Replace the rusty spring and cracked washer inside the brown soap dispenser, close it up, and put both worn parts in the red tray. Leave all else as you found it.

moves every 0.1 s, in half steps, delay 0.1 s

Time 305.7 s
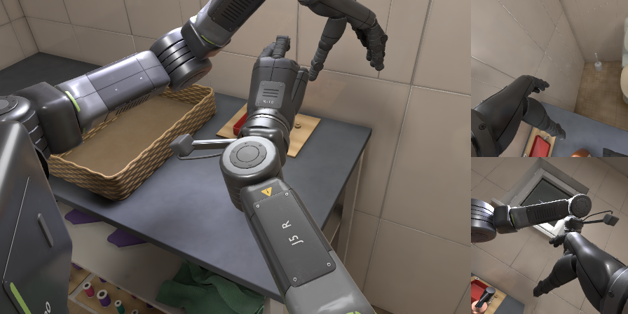C539 R512576393519549585521414546096t515488623i523606624m506606625r490540566l479539560e521578265 L543574403500600500403500476096t515512623i521394624m504394625r487393622l472396602e470578429

R481542508506514573500e497500530
R484542505506516569500e498498526
R486540503504518563500e498500526
R488540501503518556500e498500524
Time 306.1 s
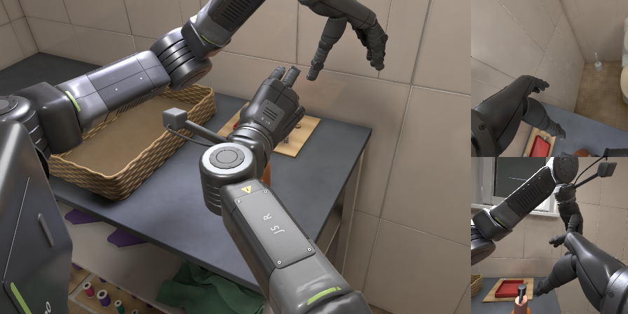C539 R508585396500551586567436538096t515488623i523606624m506606625r490540566l479539560e520579271 L543574403500600500403500476096t515512623i521394624m504394625r487393622l472396602e470578429

R488536499504518551500e498498520
R490534497504518547500e496498522
R490534495504518543500e496500520
R493530493503518536500e496500518
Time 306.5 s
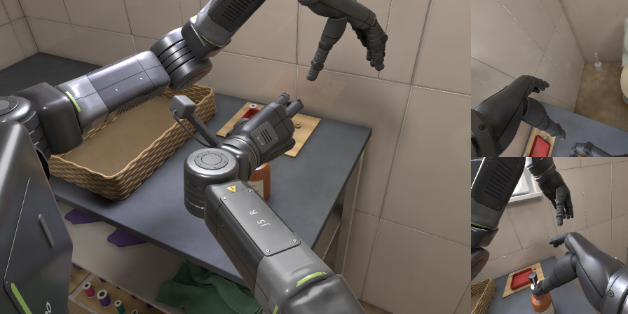C539 R506593396492548588590466527096t515488623i523606624m506606625r490540566l479539560e520579276 L543575403500600500403500476096t515512623i521394624m504394625r487393622l472396602e470578429

R493528493501516530500e496500518
R493524493502514526500e497498516
R495520493502512522500e497500514
R495514493502510518500e497500512
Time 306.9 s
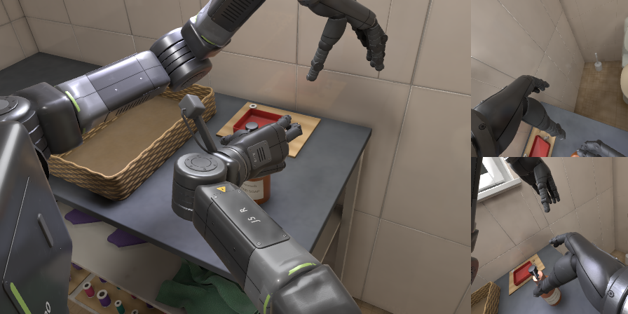C539 R504600395492544589598488515096t515488623i523606624m506606625r490540566l479539560e519579279 L543575403500600500403499476096t515512623i521394624m504394625r487393622l472396602e470578429

R495512493501508514500e499500506
R497508494501506510500e497498508
R499504494499506506500
hold
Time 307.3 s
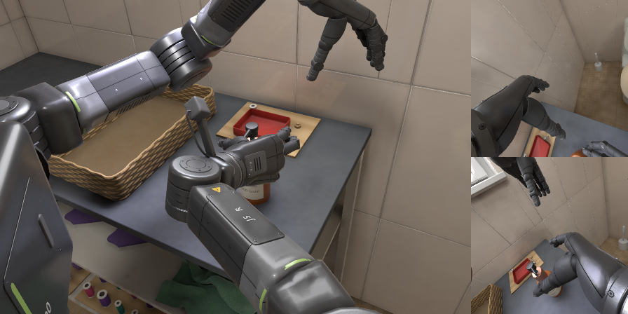C539 R504603394492542590600499509096t515488623i523606624m506606625r490540566l479539560e519579281 L543575403500600500403500476096t515512623i521394624m504394625r487393622l472396602e470578429

hold
R498498498
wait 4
R496496496
hold
hold
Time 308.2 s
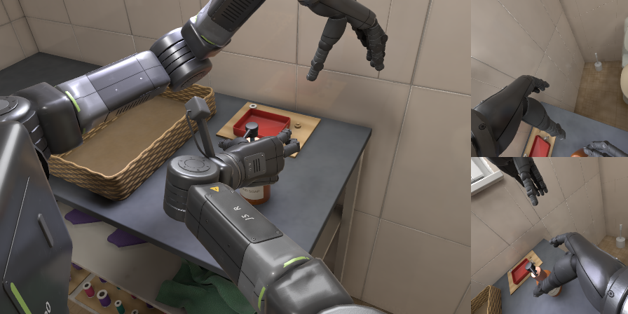C539 R504603394493543590600500508096t515488623i523606624m506606625r490540566l479539560e519579281 L543575403500600500403500476096t515512623i521394624m504394625r487393622l472396602e470578428

hold
R498514498502500500500e500530498 L482504500500506500500t500495501i500505501m500506500r500506500l500504502e482500517
R498536500e496564496 L463512507500514500500t500489501i500511501m500511500r500511500l500508504e461504537
R498564502e488604495 L438522519500524500500t500489501i500512501m500512500r500512500l500508504e439518551
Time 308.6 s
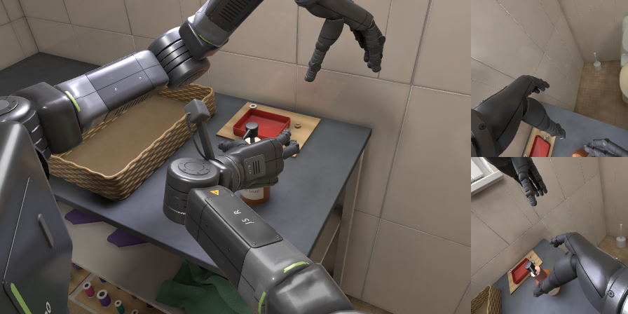C539 R504605394493542590600500508096t515488623i523606624m506606625r490540566l479539560e519580281 L541575403499600500402499479096t515509624i521398625m504397625r488397622l472398604e469578430

R497580506e477628492 L419528527500532500500t500487500i500512500m500512500r500512500
R497590512e463640493 L409534532500536500500t500488500i500511500m500512500r500512500l501506503
R497586516e452628498 L405536534500538500500t500488500i500511500m500512500r500512500l501510503
R496570518e457590504 L403538534500538500500t500498500i500501500m500503500r500506500l500509502
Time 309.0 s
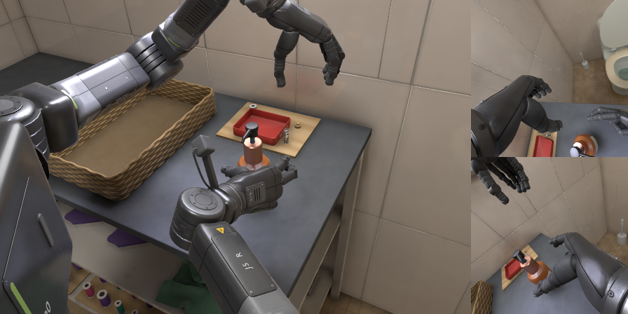C539 R503622396493542590600500508096t515488623i523606624m506606625r490540566l479539560e514604280 L525582409500600500400500501065t515493624i521414626m504413625r488413622l472407608e454583441

R496554518e467562509 L403540532500538500500t500487500i500505500m500503500r500505500l500509501
R497536516e475542510 L415546529500534500500t500499500i500502500m500502500r500502500l500501500
R499522510e479530506 L432554522500528502500t500497500i500504500m500505500r500504500l500504500
R500508504e488516505 L457556512500518502500t500493499i500504500m500503500e419510513
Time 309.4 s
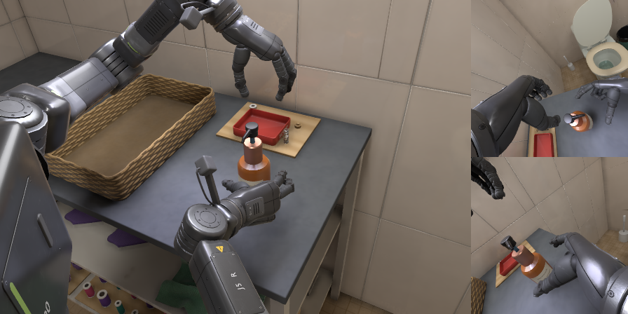C539 R503633400493542590600500508096t515488623i523606624m506606625r490540566l479539560e507620281 L506592416501600501403501526052t515485625i521419626m504418625r488419622l473415609e430589449

L478552504t502474495i500513498m500506499
L492540501500504500500t500496500i500503500m500502500
L498526500500502500500t499508501i500498500
L498512498t499515502
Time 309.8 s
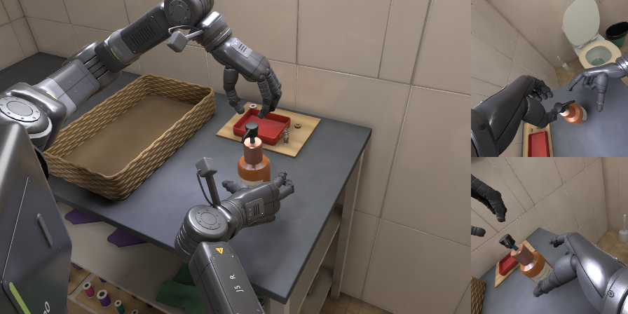C539 R503633400493542590600500508096t515488623i523606624m506606625r490540566l479539560e505622281 L502601417500600501405500532034t516473623i521426625m504423625r488421622l473419609e417590451

Lm500499500
hold
L500498498
hold
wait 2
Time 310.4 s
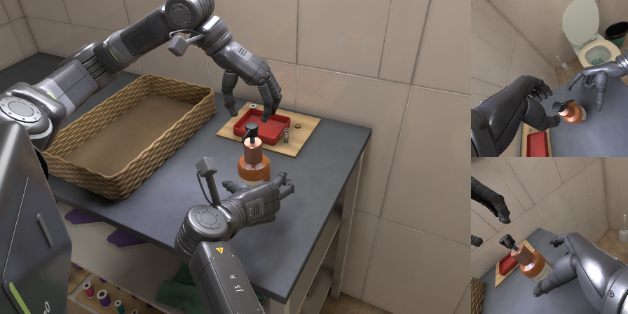C539 R503633401493542590600500508096t515488623i523606624m506606625r490540566l479539560e505622281 L502603417500600500405500532048t515485624i521422625m504421625r488421622l472419609e416590451

hold
hold
L498494496
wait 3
R500508520t500503501i500494501m500497500
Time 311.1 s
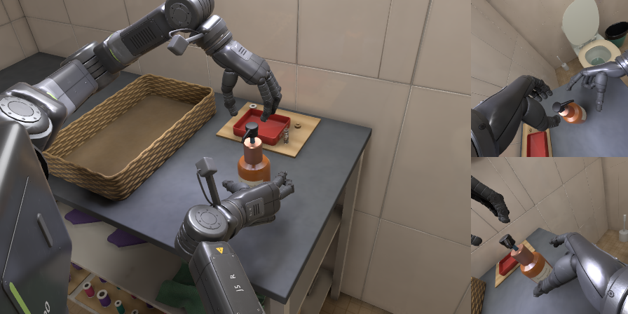C539 R503633401493542590600500508096t515488623i523606624m506606625r490540566l479539560e505622281 L502602417500600500405500532048t515485624i521422625m504421625r488421622l472419609e416590451

R500518542t500505501i500492501m500495500
R497528562i501493501m500495500e475506556
R494530566t500505501i501495500m500495500e472502562
R495524554t500506500i500495500m500495500
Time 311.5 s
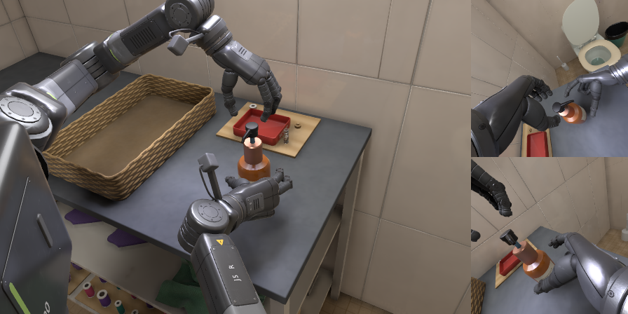C539 R503637408493542590600500508093t515492624i523598625m506602625r490540566l479539560e502623288 L502602417500600500405500532048t515485624i521422625m504421625r488421622l472419609e416590451

R497516534i500496500m500495500
R499506514t500504500i500495500m500495500
Rt500505500i500495500m500495500
Rt500505500m500495500
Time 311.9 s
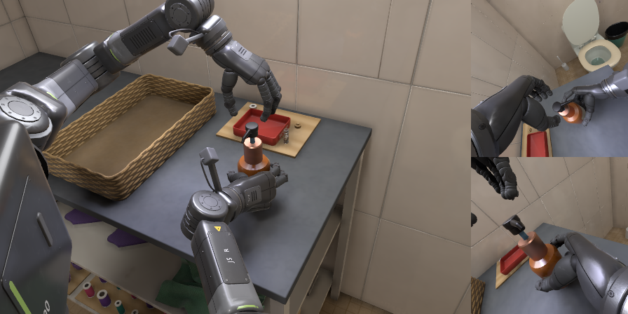C539 R502641417493542590600500508081t515498624i524592626m506596625r490540566l479539560e498623295 L502602417500600500405500532048t515485624i521422625m504421625r488421622l472419609e416590451

Rt500505500i500495500m500495500
Rt500505500i500501500m500495500
Rt500505500i500501500m500495500
Rt500505500m501500500
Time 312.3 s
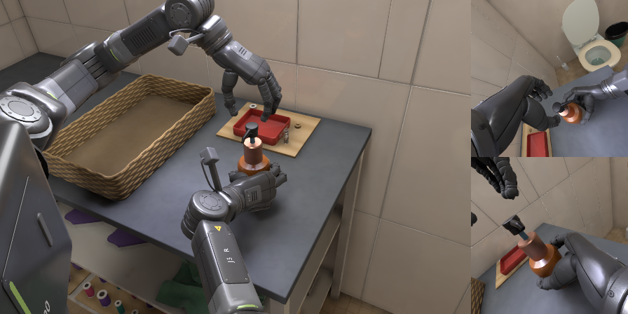C539 R502641417493542590600500508069t515506624i524590625m506589625r490540566l479539560e498623295 L502602417500600500405500532048t515485624i521422625m504421625r488421622l472419609e416590451

Rt500501500i500499500m500499500
Rt501517499i499490500m500490499r500500498l500501498
Rt502535494i499481499m500481497r500500497l500500497
R498500498t503547488i498475498m500475495r500500497l501500497
R498502498r500500497l501500497 L500498496
R498504498t504548487i498474497m499473494r500500497
R498506498r500500497l500500498 L502500498
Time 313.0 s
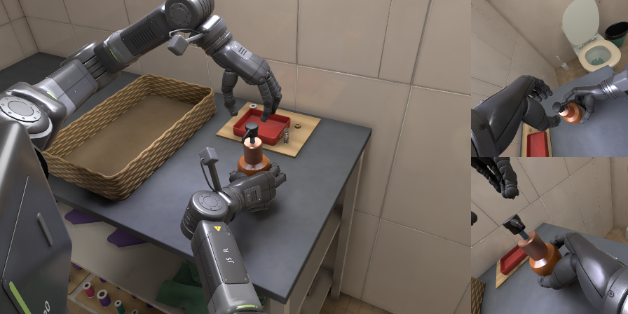C539 R502641417493542591600500508064t516509624i524588625m507589625r490540563l479539557e498623295 L502602417500600500405500532048t515485624i521422625m504421625r488421622l472419609e416590451

Rt503547486r500500497l500500498
R498506498e492510499
Rr500501497l500501498e492512499 L500498498
R500506498
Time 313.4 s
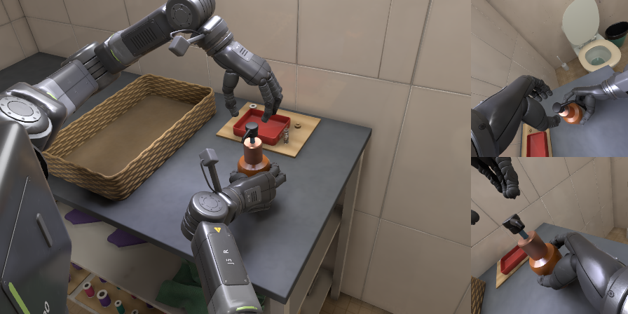C539 R502641417493542591600500508064t516509625i525588625m507589625r490540559l479539554e497625295 L502603417500600500405500532048t515485624i521422625m504421625r488421622l472419609e416590451

R500506498500500502500
Rr500501499l500501498
hold
hold
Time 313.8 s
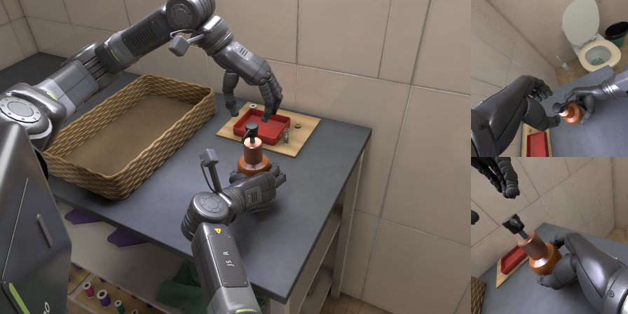C539 R502641417493541591600500508064t517509624i525588625m507589625r490541557l478541552e497625295 L502603417500600500405500532048t515485624i521422625m504421625r488421622l472419609e416591451

Rr500501499l500501500 L500520498t500494500i500505500m500505500r500505500l500504500
L500540498
L500544498i500505500m500505500r500505500l500504500
L500534498500500500500t500496500i500505500m500505500r500505500l500505500
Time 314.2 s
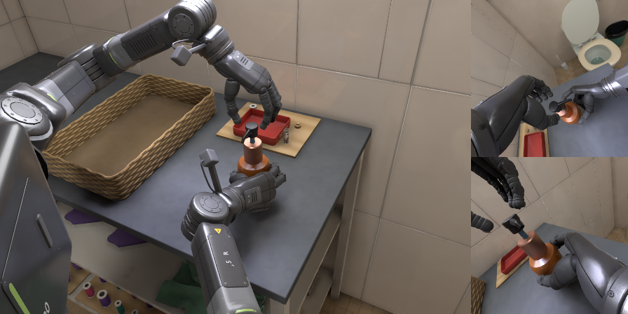C539 R502641417493541591600500508064t517509624i525588625m507589625r490542556l478542551e497625295 L502609417500600500405500532038t515479624i521427625m504426625r488426622l472423609e413591451

L500520496t500496500i500505500m500505500r500505500
Lt500496500i500505500m500505500r500505500l500505500
Lt500496500i500505500m500505500r500505500l500505500
Lt500496500i500505500m500505500r500505500l500505500
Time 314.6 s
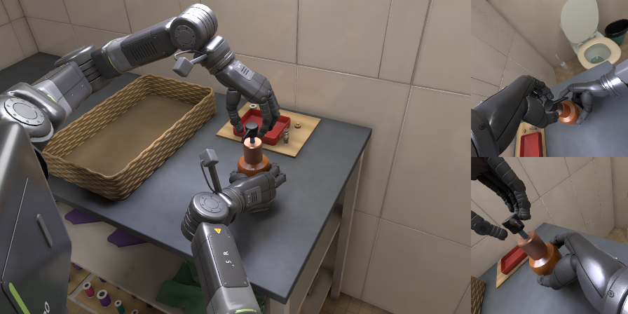C539 R502641417493541591600500508064t517509624i525588625m507589625r490542556l478542551e497625295 L502612417500600500405500532029t515476624i521432625m504432625r488431622l472428609e412591451

Lt500496500i500505500m500505500r500505500l500505500
Lt500495500i500505500m500505500r500505500l500505500
Lt499500500i500505500m500502500r500505500l500505500
Lt500498500i500501500r500506500l500506500
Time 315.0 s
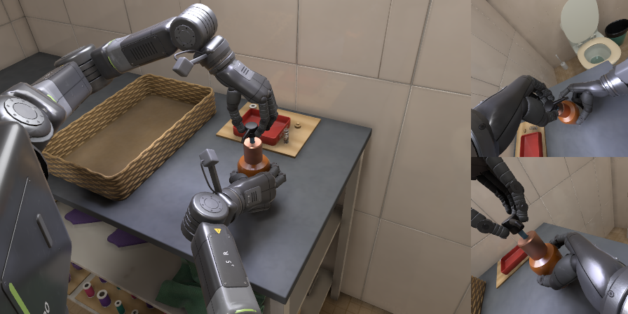C539 R502641417493541591600500508064t517509624i525588625m507589625r490542556l478542551e497625295 L502612417500600500405500532021t515473625i521438626m504437626r488438622l472435609e412591451

Lt501485496i500506498m500503498l500505500
Lt503472490i499511495m500507497
Lt504466485i499517493m500510496
Rt501547486r499501499 L500494498t502472489i499515494
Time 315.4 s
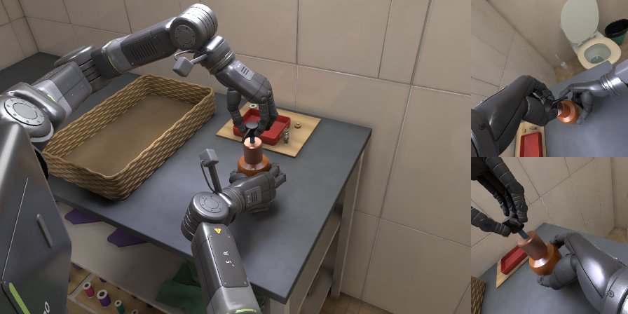C539 R502641417493541591600500508064t517509624i525588625m507589625r490542556l478542551e497625295 L502612417500600500405500532015t516468623i521439625m504436625r488443622l472440609e412591451

L500484498t501480493i500513496m501510496l500501500
L500472498t501481493
L502458498t501477491i499515495m501511496
L498448498t502473489i498517494m501512495
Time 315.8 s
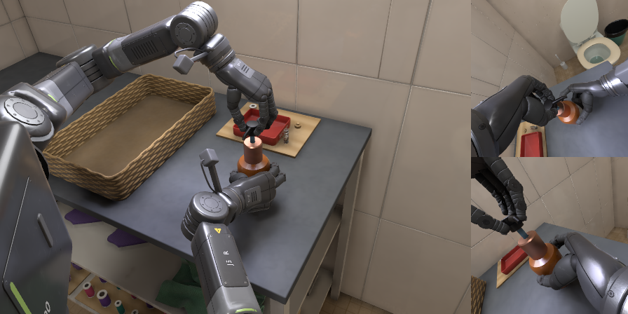C539 R502641417492541591600500508064t517509625i525588625m507588625r490543556l478542551e497625295 L502610417500600500405500532016t516468624i522439625m504436626r488443622l472441609e413591451

L484462501t502476490i498515494
L467480507t501481493i499512495m501510496
L444498517
L428512522
